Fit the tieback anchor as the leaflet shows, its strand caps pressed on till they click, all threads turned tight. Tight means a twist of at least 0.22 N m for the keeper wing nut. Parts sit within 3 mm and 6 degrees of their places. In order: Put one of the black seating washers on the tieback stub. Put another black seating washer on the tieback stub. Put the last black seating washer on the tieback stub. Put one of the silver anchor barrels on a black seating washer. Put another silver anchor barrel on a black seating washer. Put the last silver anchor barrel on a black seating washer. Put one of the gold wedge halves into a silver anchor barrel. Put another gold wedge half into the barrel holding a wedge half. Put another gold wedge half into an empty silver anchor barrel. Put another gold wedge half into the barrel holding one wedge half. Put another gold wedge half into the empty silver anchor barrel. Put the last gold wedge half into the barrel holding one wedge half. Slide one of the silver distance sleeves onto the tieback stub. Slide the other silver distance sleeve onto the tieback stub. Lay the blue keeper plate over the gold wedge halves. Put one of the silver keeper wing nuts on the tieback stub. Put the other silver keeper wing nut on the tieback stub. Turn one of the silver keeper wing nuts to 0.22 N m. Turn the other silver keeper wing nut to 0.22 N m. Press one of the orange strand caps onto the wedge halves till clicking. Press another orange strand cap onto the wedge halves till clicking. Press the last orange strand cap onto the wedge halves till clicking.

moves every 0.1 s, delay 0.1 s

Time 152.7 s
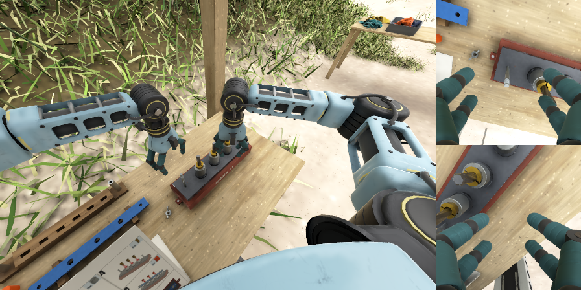C550 R508613340501600499599500512042t519471631i519529631m481529631r481471631e581560320 L454610323498600499541501591077t519547631i519454632m481453631r481546631e400542267

R477509523501454500500 L430516461499484500500
R480508520501459500500 L430517462499484500500
R483507516501466500500 L430517462499484500500e463505446
R490504510501479501500 L430517462499484500500
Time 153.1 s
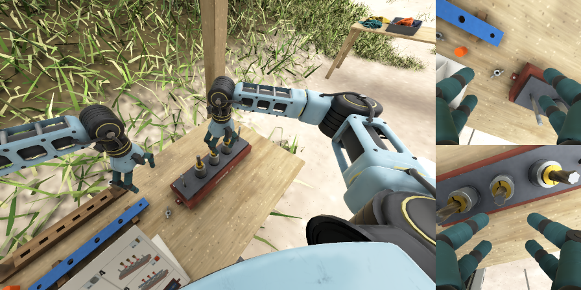C550 R501616347501600499580500560042t519471631i519529631m481529631r481471631e572561323 L430616311498600499524501597077t519547631i519454631m481453631r481546631e385544249

L430516461500484500500
L430517461500484500500
R500500499501499500500 L431517461500484500500
L430517462499484500500
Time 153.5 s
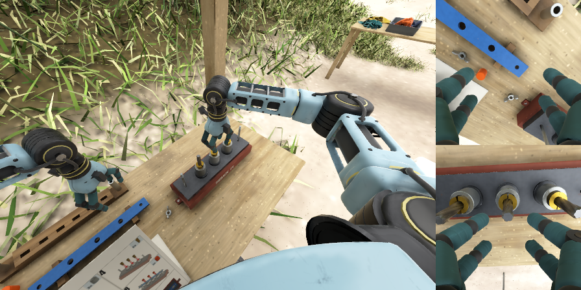C550 R499617350500600500571500570042t519471631i519529631m481529631r481471631e571561323 L406621299499600499505501600077t519547631i519454631m481453631r481546631e376547229

L430517462499484501500
L430517462500484501500
L431517461500484501500
R502499499 L431517461500484501500
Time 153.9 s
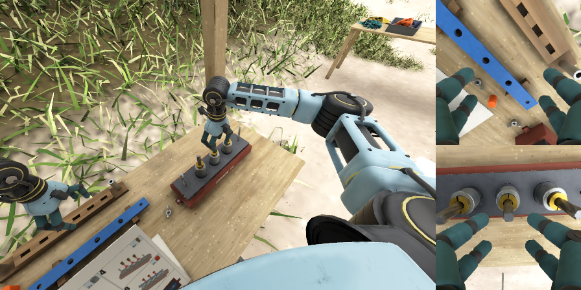C550 R499617350500600500571500570042t519471631i519529631m481529631r481471631e571561324 L383627287500600499487501599077t519547631i519454631m481453631r481546631e375552212

L431517462500484501500
L430516462500484501500
L430516462500484501500
L430516462500484501500
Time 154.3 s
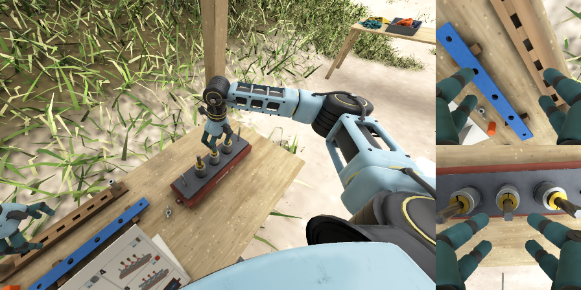C550 R499617350500600500571500570042t519471631i519529631m481529631r481471631e571561324 L359633274500600500468500595077t519547631i519454631m481453631r481546631e376554203

L432516462500485501500
L437515465500486501500e498500506
L445512470500488501500e498500511
L463507480500491502500e498499510
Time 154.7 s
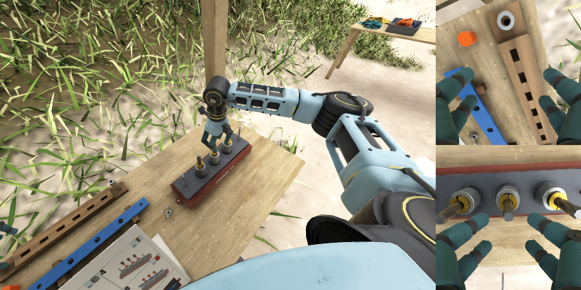C550 R499617350500600501571499570042t519471631i519529631m481529631r481471631e571561324 L337639262501600500452501588077t519547631i519454631m481453631r481546631e376555204

hold
hold
L500499498500500501500
hold
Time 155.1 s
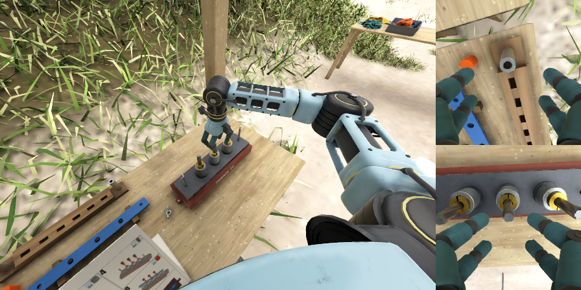C550 R499617350500600500571499570042t519471631i519529631m481529631r481471631e571561324 L330640259500600500447500585077t519547631i519454631m481453631r481546631e376554205

hold
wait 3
L502498500
hold
L502499500
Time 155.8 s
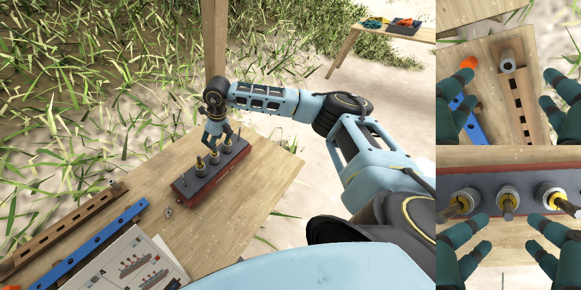C550 R499617350500600500571499570042t519471631i519529631m481529631r481471631e571561324 L330640259500600500448500585077t519547631i519454631m481453631r481546631e376554205

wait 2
R501512499
R502525498
R502534498
R502535499
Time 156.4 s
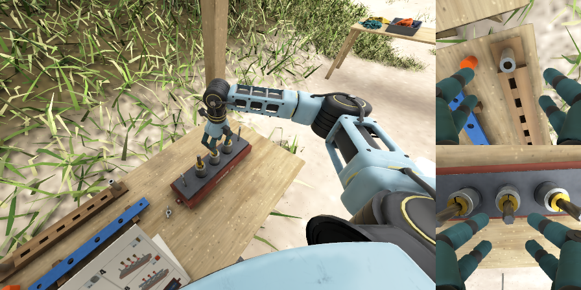C550 R499622350501600500571499570042t519471631i519529631m481529631r481471631e571564323 L330640259500600500448500585077t519547631i519454631m481453631r481546631e376554205

R501533500
R501528500
R501518499
hold
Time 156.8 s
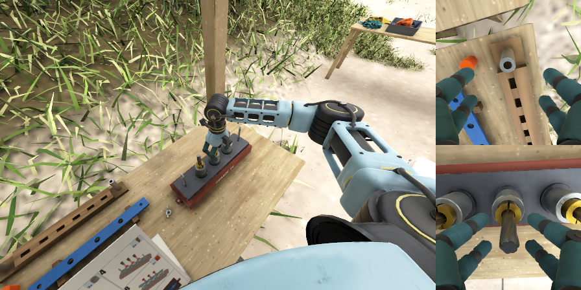C550 R499632350501600500571500570042t519471631i519529631m481529631r481471631e570568323 L330640259500600500448500585077t519547631i519454631m481453631r481546631e376554205

hold
hold
hold
R501501500t500512500i500488500m500488500r500511500
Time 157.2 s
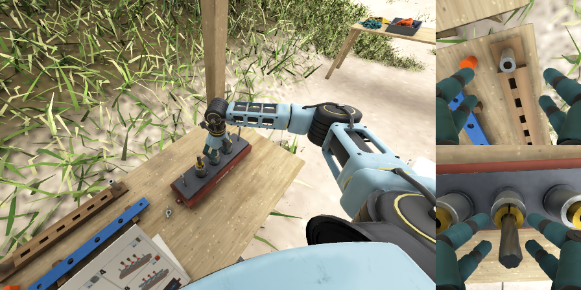C550 R499634349500600500571499570042t519471631i519529631m481529631r481471631e570568323 L330640259500600500448500585077t519547631i519454631m481453631r481546631e376554205

hold
Rt500512500i500488500m500488500r500511500
Rt500500499i500499499m500499499r500500499
Rt500503498i500492497m500495497r500504498
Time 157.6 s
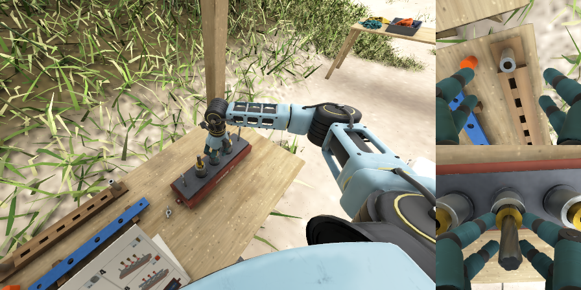C550 R499634350500600500571499570026t519480632i519522632m481517631r481482631e570568323 L330640259500600500448500585077t519547631i519454631m481453631r481546631e375554205

Rt500508496i500485494m500490495r500510496
R501500499t500511496i500481493m500485494r500515495
R501499499500499500500m500489495
R502499500500494500500t500513496i500480493m500492497r500509497
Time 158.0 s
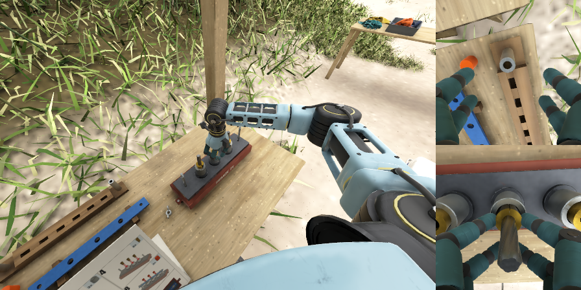C550 R499634349500600500571499571023t519481630i519520631m481506626r481493626e570568323 L330640259500600500448500585077t519547631i519454631m481453631r481546631e376554205

R502499500500490500500r500505498
R502499500500491501500
R502499500
hold
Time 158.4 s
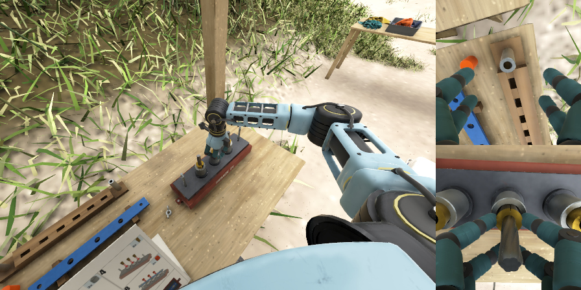C550 R499634350500600500564500577023t519481630i519520631m481506626r481493626e571568323 L330640259500600500448500585077t519547631i519454631m481453631r481546631e376554205

Ri500480492
hold
Rr500504498
Rm500496498
hold
R501499499500499500500
R502499500500495500500
R502499501500491500500r500503498
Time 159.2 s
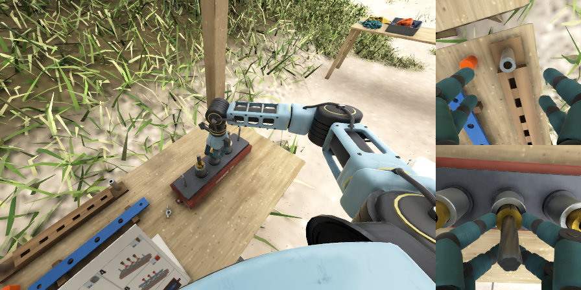C550 R499634350500600500563500578023t519481630i519520631m481506626r481493626e571568323 L330640259500600500448500585077t519547631i519454631m481453631r481546631e375554205

R502499501500491500500
Ri500480492m500497498
hold
hold
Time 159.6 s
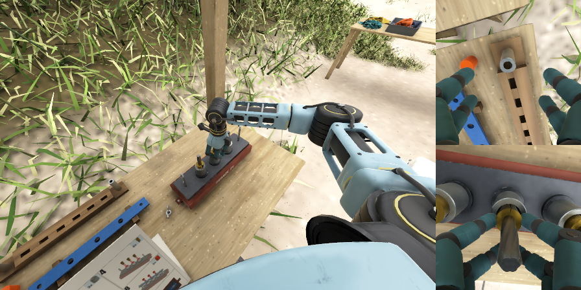C550 R500634350500600500556500583022t519481630i519520631m481506626r481493626e571568323 L330640259500600500448500585077t519547631i519454631m481453631r481546631e376554205

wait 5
Rt500507498i500488496m500499499r500501499
Rt500501500i500498500m500501500r500499500
Rt500498500i500502500m500503500r500497500
Rt500497500i500504500m500505501r500495501
R502499499t500493500i500507500m500512502r500489502
Rt500493500i500507500m500514504r500486503
Rt500496500i500503500m500514504r500487503
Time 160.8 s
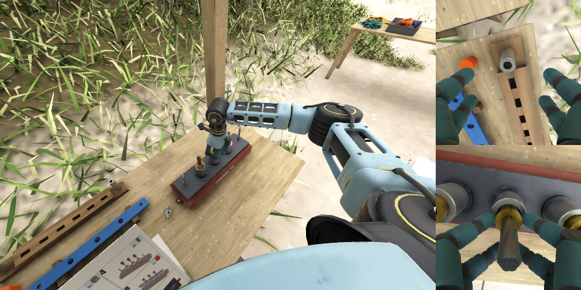C550 R500634350500600500556500583034t519475631i519525631m481514627r481485627e571567323 L330640259500600500448500585077t519547631i519454631m481453631r481546631e376554205

Rm500510503r500491503
hold
Rr500497501
R501494499m500502501
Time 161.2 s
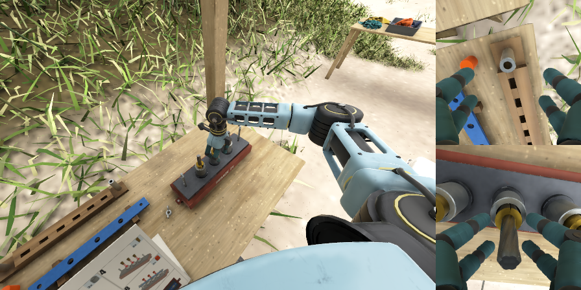C550 R500634350500600500556500583039t519473631i519527631m481525630r481474631e571567323 L330640259500600500448500585077t519547631i519454631m481453631r481546631e376554205

R501482499
R501468499
R501458499
R501455499e501480503
